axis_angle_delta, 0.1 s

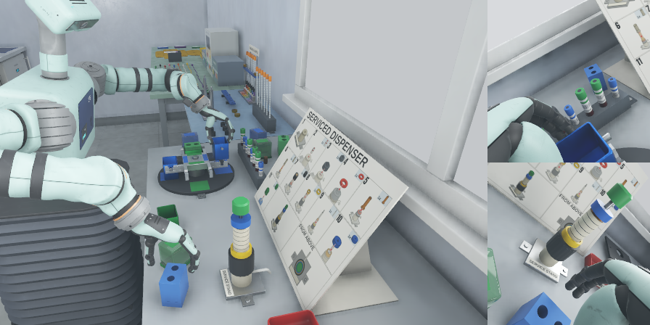R 341 -500 88, 0 0 -100, 96 -29 0, 67, tips 13 0 105, 18 79 105, 3 79 105. L 499 -3 115, 1 -34 -94, -100 -3 0, 41, tips 12 -11 104, 18 -64 105, 3 -64 105. Base. Camera 384 -1005 544, 17 88 -45, 98 -19 -1

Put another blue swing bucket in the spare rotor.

right position: 0.0 0.0 0.0; gripper: 6.7; thumb: 0.0 0.0 0.0; index: 0.0 0.0 0.0; middle: 0.0 0.0 0.0
left position: -0.1 0.0 -1.8; rotation: -0.66 -0.43 -0.61 0.1; gripper: 2.6; thumb: 0.1 -2.0 -0.4; index: 0.0 1.3 -0.3; middle: 0.0 0.7 -0.1
base: 0.0 0.0 0.0
